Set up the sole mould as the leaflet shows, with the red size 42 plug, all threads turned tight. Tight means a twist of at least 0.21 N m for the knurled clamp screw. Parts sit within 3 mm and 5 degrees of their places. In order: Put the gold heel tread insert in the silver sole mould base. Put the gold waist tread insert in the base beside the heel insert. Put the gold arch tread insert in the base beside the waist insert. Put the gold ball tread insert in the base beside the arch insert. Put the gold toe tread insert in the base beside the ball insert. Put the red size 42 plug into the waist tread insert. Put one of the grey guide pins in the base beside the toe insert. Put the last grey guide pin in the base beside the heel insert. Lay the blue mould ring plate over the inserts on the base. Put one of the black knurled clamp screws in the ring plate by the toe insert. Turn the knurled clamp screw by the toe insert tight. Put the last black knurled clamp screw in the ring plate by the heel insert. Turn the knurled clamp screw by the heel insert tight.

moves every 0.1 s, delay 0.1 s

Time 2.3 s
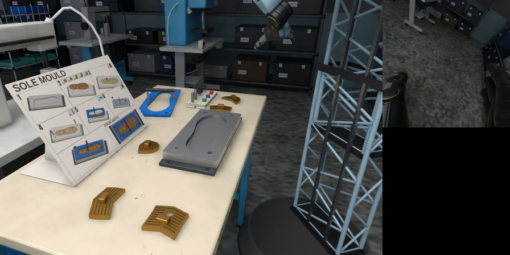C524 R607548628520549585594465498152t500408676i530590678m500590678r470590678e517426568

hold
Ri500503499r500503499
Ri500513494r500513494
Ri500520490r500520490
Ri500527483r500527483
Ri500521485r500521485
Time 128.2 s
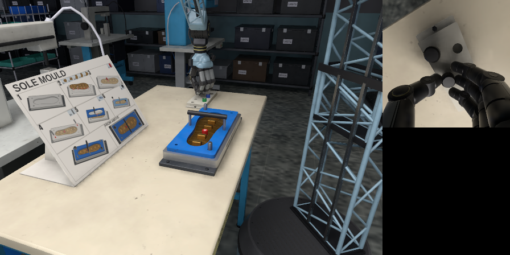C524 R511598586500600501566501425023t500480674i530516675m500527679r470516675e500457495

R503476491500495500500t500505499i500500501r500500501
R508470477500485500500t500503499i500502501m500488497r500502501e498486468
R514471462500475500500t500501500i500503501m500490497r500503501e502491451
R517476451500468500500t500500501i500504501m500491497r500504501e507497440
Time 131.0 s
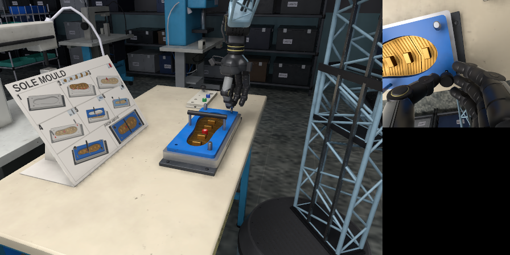C524 R539587506499600498555502583025t500475676i530520677m500524679r470520677e541458408

R500505500t500505499
R501507501
R501507502t500504499
R501507501t500503499i500501500m500494498r500501500
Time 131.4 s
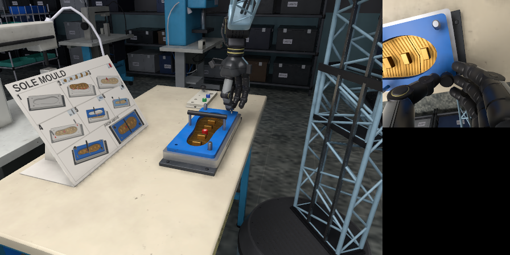C524 R539590507499600498555502583025t500476676i530519677m500524679r470519677e541460409

R500506500
R500505500t500502499
R500503501
Rt500504499m500493498
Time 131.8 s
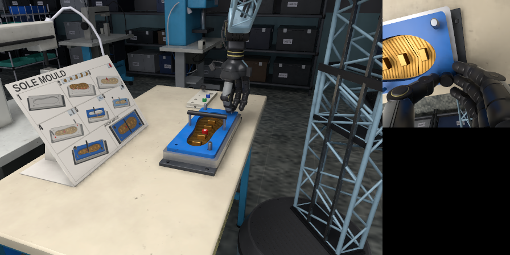C524 R539592507499600498555502583025t500475676i530520677m500523678r470520677e542462410

Rt500505499i500499500r500499500
Rt500507498i500498500m500493498r500498500
hold
R500500500500501500500i500499500
R500500500501510500500t500505499i500501500m500494498r500501500
R501500500501521500500t500504499
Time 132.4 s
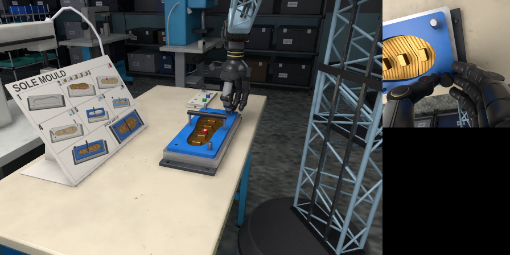C524 R539592507499600499559502581025t500475676i530518677m500523678r470518677e541460410

R501500500501537499500
R501500500500551499500t500503499r500501500
R501500499500558499500t500504499
R501500499500559499500t500505499
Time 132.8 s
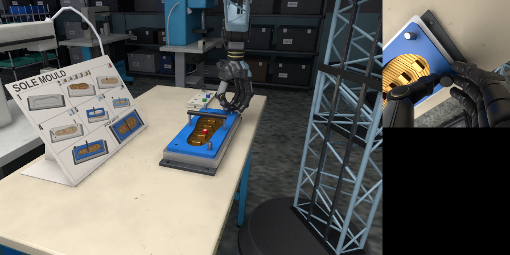C524 R539592507499600500592501540025t500475676i530519677m500523678r470520677e529450417

R501500499500557499500r500499500e451455560
R500500499500557499500t500506499i500499500
R500500500500557499500
R500500500499558499500
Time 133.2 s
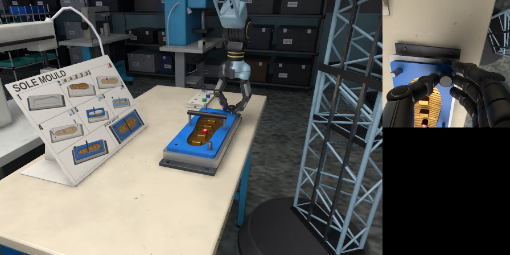C524 R539592507499600501588501453025t500475676i530519677m500523678r470519677e506429446

R501500499499558500500t500505499i500501500r500501500
R501500499499558500500t500504499m500495499
R501500499500559499500t500503499m500496499r500502500e482479576
R501500499499561499500i500501500
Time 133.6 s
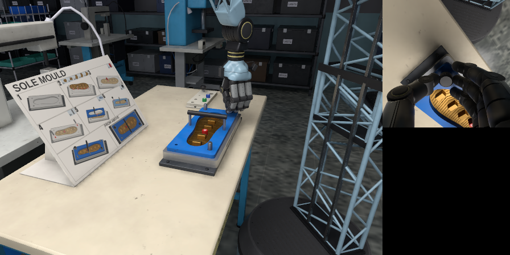C524 R539592507499600501526501403025t500474676i530520677m500523678r470520677e497420473

R501500500499562500500
R501500500499563500500t500506498m500496499r500499500
R501500499499563500500t500506498i500499500m500494499
R501500499499563500500t500507498r500498500
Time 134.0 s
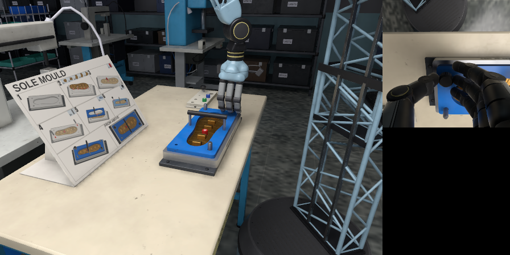C524 R539592507500600501442501418025t500474676i530520677m500523678r470520677e494416501

R501500499500563500500e507500569
R501500499500563500500t500506498m500494498
R501500499499563500500t500505498m500495498r500501500
R501500499499562501500t500504499i500501500
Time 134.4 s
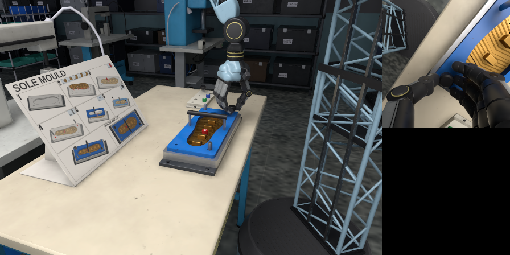C524 R539592507500600501400500493025t500475676i530519677m500524679r470519677e498416528

R501500499500562501500t500503499
R500500499500561500500
R500501500500561500500t500503499e533520571
R501501500499559501500t500504499i500499500m500492498
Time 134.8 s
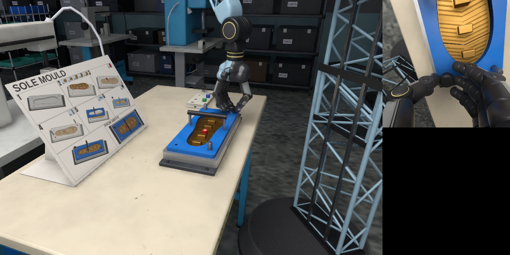C524 R539592506501600501422500563026t500476676i530520677m500524679r470520677e504420547

R501500500500558501500r500499500
R501500500500557501500
R501500499500557500500m500493498e552536560
R502501500500557501500t500503499
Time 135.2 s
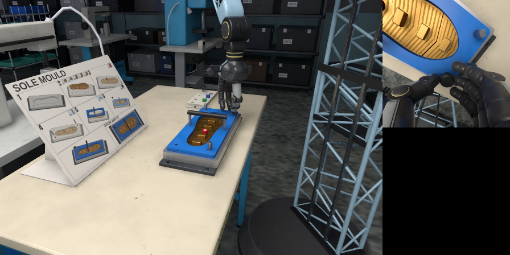C524 R539592507501600501503499600025t500476676i530519677m500525679r470519677e525434579

R502501500500557501500t500502499i500501500m500493498r500501500
R502500499500557501500t500501499e564547543
R502501499500558501500
R502501499500557501500t500503499m500492498
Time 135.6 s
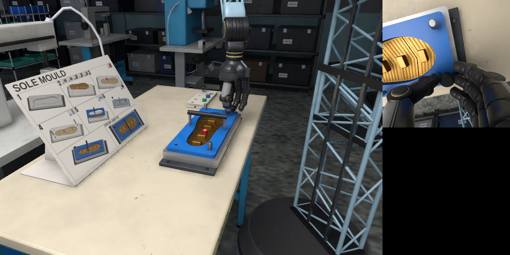C524 R539592507501600501567499575026t500476676i530520677m500525679r470520677e543446593

R501501498500550501500t500504499i500499500r500499500e559546519
R501501498500543500500t500507499i500498500m500492498r500498500
R501500498500540500500e536529506
R501500498500539501500t500505499e519516502
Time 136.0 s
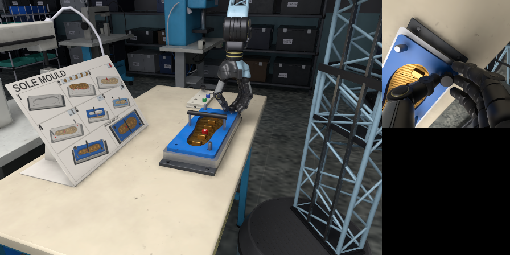C524 R539592507501600500600499509025t500476676i530519677m500524679r470519677e570466603

R501501498501539501500t500504499i500501500m500493498r500501500e507508500
R501501497501539500500t500502499i500502500m500494498r500502500e500502500
R501501498500539500500t500501499m500495498e500502499
R501501498500538500500r500502500e501503499
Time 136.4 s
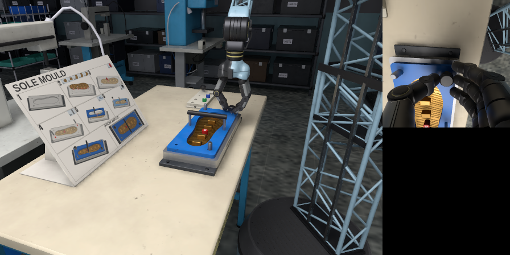C524 R539592507500600500589500455025t500475676i530520677m500524679r470520677e572468604

R501501498500538500500e501503499
R500501498500538500500t500505499i500499500m500494498r500499500e498501499
R500501498500536500500t500508498i500498500m500493498r500498500e496498499
R500500498500526500500t500510497i500497499m500492498r500497499e499501499
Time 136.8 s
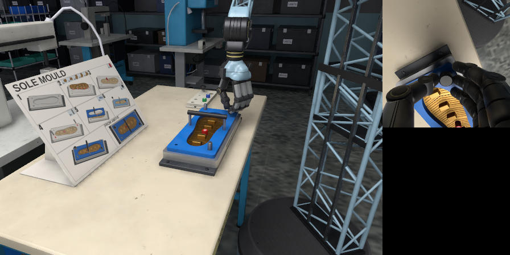C524 R539592507500600500554500416025t500475676i530519677m500523678r470520677e572468604

R501500498500513500500t500509497
Rt500507498i500499500m500493498r500499500
Ri500501500m500494498
Rt500506498r500501500
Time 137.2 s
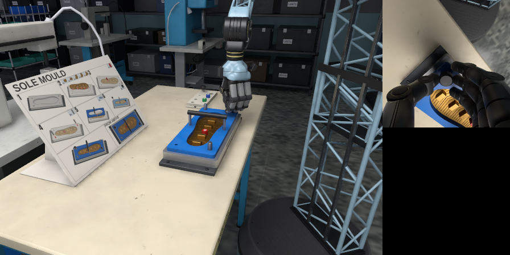C524 R539592507500600500543500410025t500475676i530518677m500523678r470518677e573469604

Rt500504499i500501500m500496499
R500501499t500501500i500499500m500499500
Rt500499500i500499500m500501500
R500501499501498500500i500501500
R501501500501495500500t500499500m500501500r500501500
R501500500500486500500t500499500i500502500m500501500r500502500
R500500501500474500500t500497500i500504500m500504500r500504500
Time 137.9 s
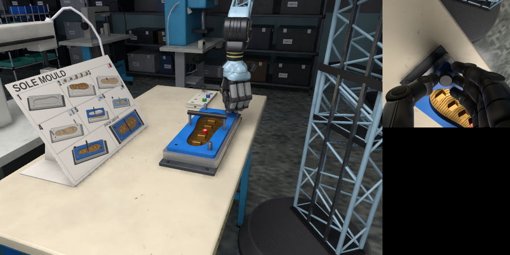C524 R539592507500600501547500412028t500473676i530519677m500525679r470519677e571467603

R500500500500458500500t500493500i500509501m500506500r500509501
R500501500500446500500i500509501r500509501
R500500499500440500500t500497500i500507501
R500499500499439500500
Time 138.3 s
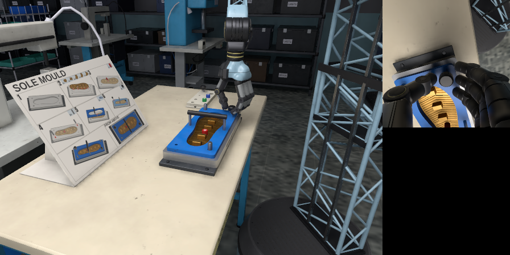C524 R539592507500600501589501454039t500467676i530527678m500530679r470528678e548451596

R500499500499441499500i500502500r500502500
R500499500500442499500
R500500500500442499500i500501500
R501499500500442499500
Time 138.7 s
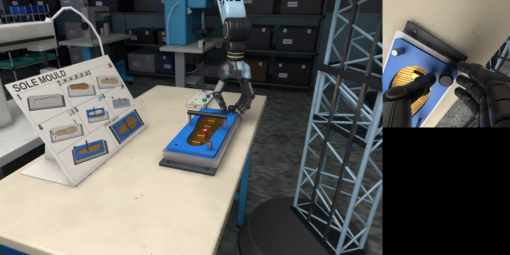C524 R539592507500600500594500535040t500467676i530530678m500531679r470530678e524433578

R500499500500443499500
R501499500500443500500
R500500500500442500500
R501500500500440499500
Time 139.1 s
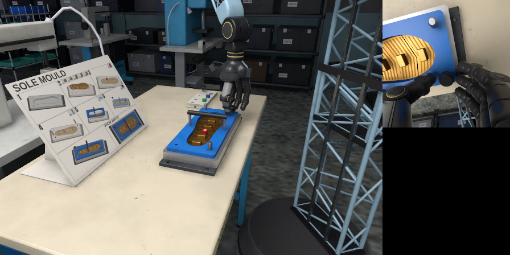C524 R539592507499600500540500592040t500467676i530530678m500531679r470530678e508422555

R500500500501440499500
R500500499501440500500
R500500500500440500500
R500499501500440499500
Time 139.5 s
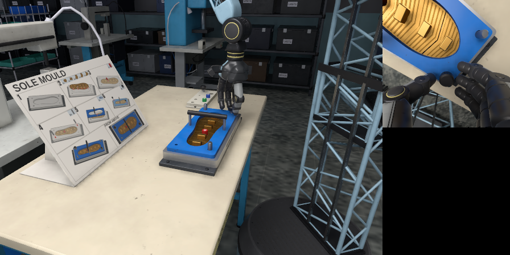C524 R539592507500600500468500595040t500467676i530530678m500531679r470530678e500418534

R500500501501440499500
R500500499501440500500
R501500499500440500500
R501500500500440500500
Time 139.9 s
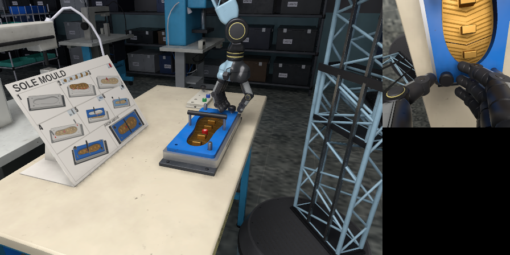C524 R539592507500600500408500539040t500467676i530530678m500531679r470530678e495416509

R500500501501440500500
R500500500501440500500
R500500499501440500500
R500500500500440500500
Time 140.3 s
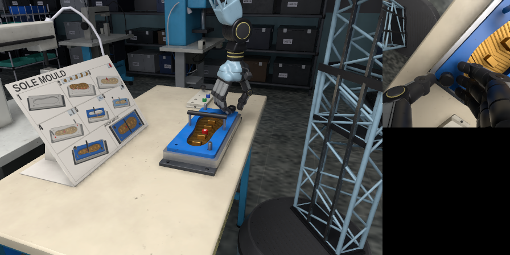C524 R539592507500600500415500447040t500467676i530530678m500531679r470530678e496420477

R500500500500441500500
R500500500501442500500
R500500500501443500500
R500500500501443500500
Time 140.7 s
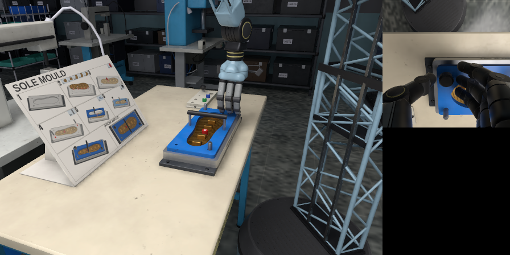C524 R539592507500600500471500404040t500467676i530530678m500531679r470530678e502426456

R500500501500443500500e542539430
R500501500500442500500
R500501499500442501500
R500501500500441501500
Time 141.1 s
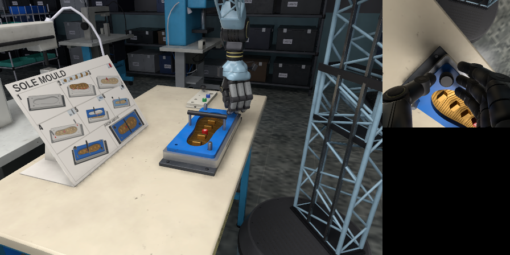C524 R539592507501600500549499413040t500467676i530530678m500531679r470530678e518440429

R500500501500446501500
R500500501500454501500
R500500500500469501500
R500500501500485501500
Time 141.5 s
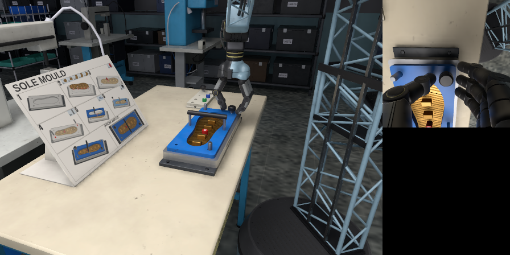C524 R539592507501600500595499470040t500467676i530530678m500531679r470530678e538457411

hold
hold
hold
R501501500500501500500t500503499i500499500m500497499r500499500
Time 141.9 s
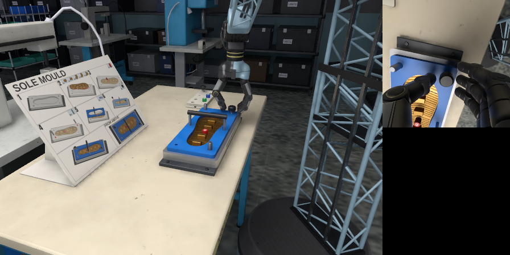C524 R539592507500600500599500483040t500467676i530530678m500531679r470530678e542461409

Rt500506499i500496500m500494499r500496500
R500501501500501500500
R500500501500503500500t500505500i500496500m500495500r500496500
R500500500500512500500t500504500i500496500m500496500r500496500
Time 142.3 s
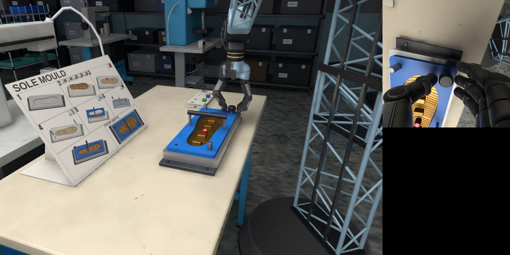C524 R539592507500600500598500482031t500472676i530527678m500526678r470527678e541461410

R500500500500524500500t500504500i500496500m500497500r500496500
R500500500500540500500t500499500i500496500m500501500r500496500e462468525
R500500501500552500500t500510497i500496499m500495499r500497499
R500500500500558500500t500519492i500492497m500489496r500493497
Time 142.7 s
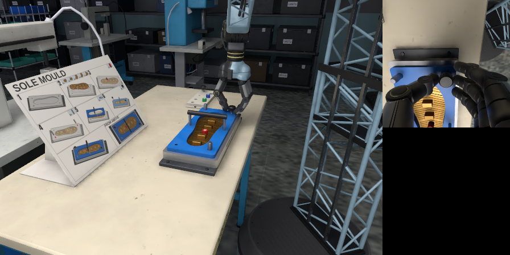C524 R540593507500600500583500445028t500473676i530522678m500524678r470523678e528449419

R500500500500559500500t500521491i500492497m500488496r500492497
R500499500500558499500t500517493i500496498r500495498
R500499499500558499500t500515495i500498500r500498500
R500499499500557500500t500513496i500500501m500487497r500500501e465466565
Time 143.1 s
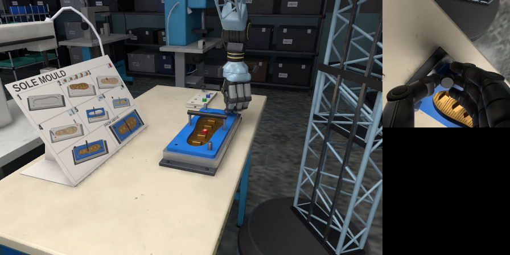C524 R539593507500600501517501401024t500478674i530515675m500525678r470516675e508433443

R500499498500558500500t500511497i500501501m500488497r500501501
R500499499500558500500t500510497i500502501m500490498r500502501
R499499499499560500500t500508498i500503501m500491498r500502501
R499499499499560500500t500506498i500503501m500492498r500503501
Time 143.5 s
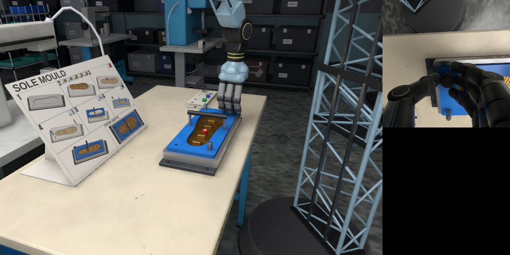C524 R540593507500600501449501414024t500477675i530516676m500525678r470516676e500424462

R499499500500561500500t500504499i500503501r500503501
R499500500500561500500t500503499i500503501m500494499r500503501
R499500500500561500500r500503501
R499500501499560500500t500503499i500502500
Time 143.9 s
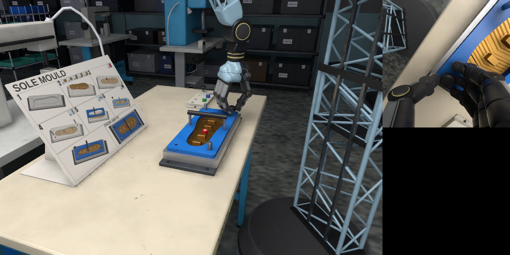C524 R540593507500600501402500481025t500476676i530519677m500525679r470520677e495418490

R500500501500560500500t500503499m500493498
R500500501500561501500m500494498e507501563
R500500501500561501500t500505498m500494498
R501500501500561500500t500506498i500499500m500493498
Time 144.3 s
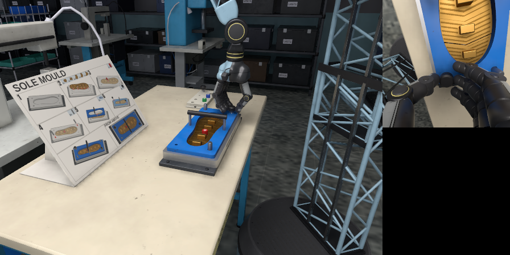C524 R539593507500600501421500561026t500475676i530521677m500524679r470521678e496416515

R501500501500560500500r500499500
R501500501500560500500t500507498
R501499501500561501500
R502499501500560501500i500499500m500492498r500499500
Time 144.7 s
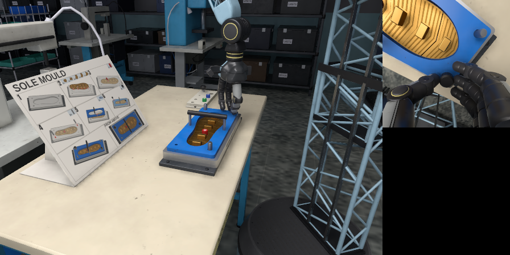C524 R539593507500600501503499600025t500476676i530520677m500524679r470521678e504420547

R502500501500559501500
R502500500500558500500t500506498
R502499500499558500500m500493498
R502499500499557501500t500505499i500501500m500494498r500501500
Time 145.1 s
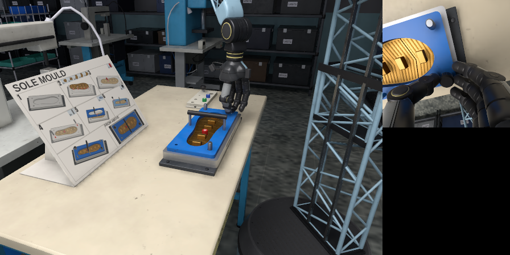C524 R539593507500600501569499573025t500475676i530520677m500524679r470520677e515427567

R502499500500557501500t500504499
R501500499500557500500m500494498
R501500499500558500500r500501500
R501499499500558501500
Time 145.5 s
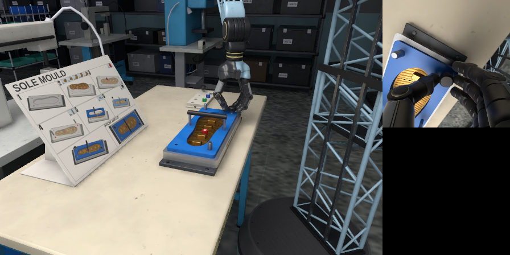C524 R539592507501600500600499491026t500475676i530520677m500524679r470521678e543446594

R501499499500559501500t500504499
R501500499500557500500
R500500499500548500500
R500499499501534501500
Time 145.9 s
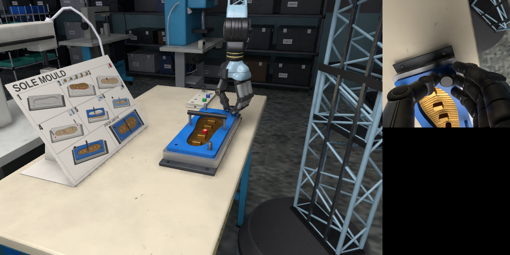C524 R539592507501600500570499429026t500475676i530520677m500524679r470522678e562460602

R500499499501518501500
hold
hold
R500500499500499500500t500503499m500495498
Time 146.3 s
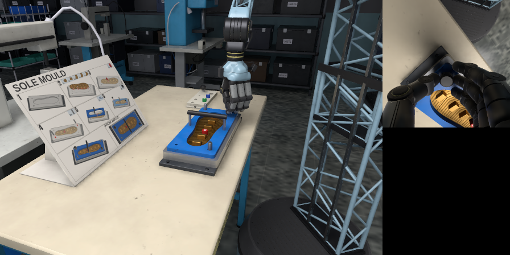C524 R539592507500600500544500410026t500475676i530520677m500524679r470522678e573468604

Rt500501499m500498499
R500500499500498500500t500499500m500501500
R500500499500497500500i500501500r500501500
R500500500500488500500t500499500i500502500m500501500r500502500
R501500500500476500500t500499500m500501500r500502500
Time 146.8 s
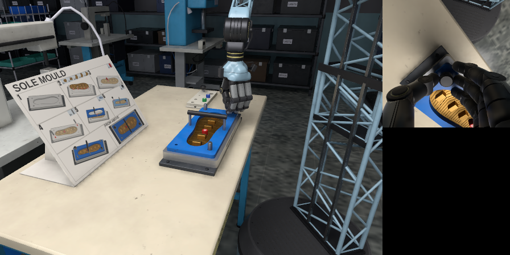C524 R539592507500600500546500411028t500474676i530521677m500525679r470522678e572468603

R501500499500460500500t500498500i500503500m500503500r500503500e456467491
R500500499500448500500t500494500i500506500m500506500r500506500
R500500500500441499500t500494499i500507500r500506500
R500500500500441499500m500503499
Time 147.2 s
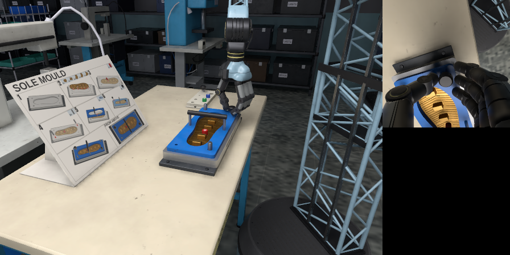C524 R540593507499600501582501443034t500471677i530524677m500528679r470525678e556456600

R500500500500442499500i500503501
R500499500500443499500i500502501
R500499500500442499500r500501500
R500499500500442499500
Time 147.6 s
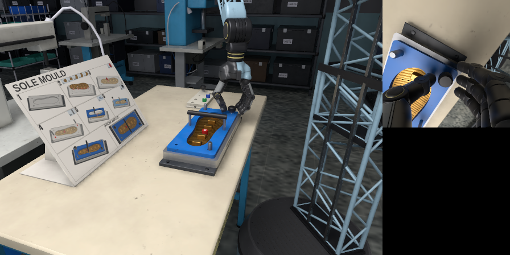C524 R540593507500600501598500521041t500467676i530530678m500531678r470530678e531438584

R500500500500442499500t500501500m500499500
R500499500500443499500
R500500500500442499500
R500499500500441499500
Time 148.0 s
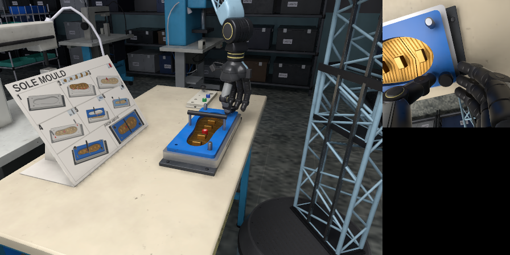C524 R540593507500600501552500585040t500467676i530530678m500531678r470530678e511425561

R500500500500440499500
R500499500500440500500
R501500500500440500500
R500500501500440500500
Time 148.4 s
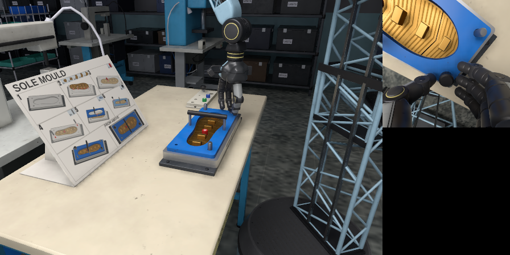C524 R539593507500600500462500592039t500468676i530530678m500530678r470530678e498417530

R500500501501440499500
R500500500501440499500
R500500499501440500500
R500500500500440500500
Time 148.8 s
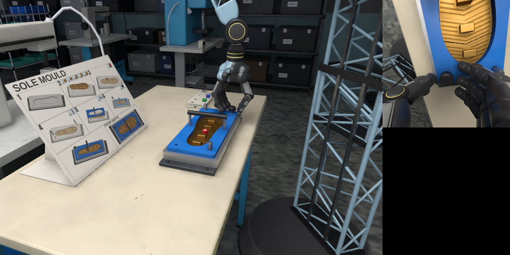C524 R539593507500600500409500542039t500468676i530530678m500530678r470530678e495416510

R501500501500440500500
R500500501500440500500
R500500500501440500500
R500500499501440500500
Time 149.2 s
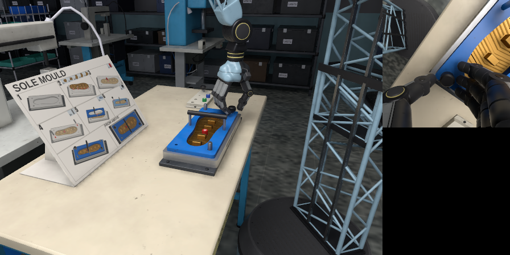C524 R539593507500600499413499451039t500468676i530530678m500530678r470530678e496420479

R500500499501441500500
R500500500501442500500
R500500501500442500500
R500500500500443500500
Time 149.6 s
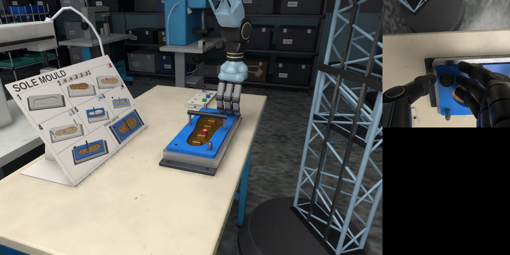C524 R539593507500600500477500403039t500468676i530530678m500530678r470530678e504429450

R500500500500443500500
R500501500501443501500e547542432
R500501500501442501500
R500501500500441501500
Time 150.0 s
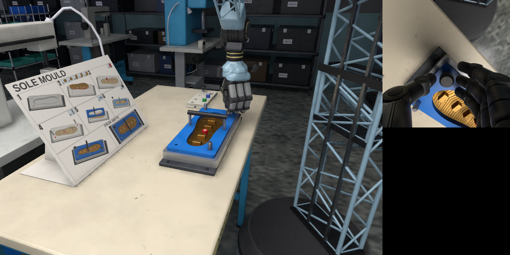C524 R539593507501600500555500416039t500468676i530530678m500530678r470530678e522444424

R500500500500444500500
R500500501500453500500e550542465
R500500501500466501500
R500500501500482501500
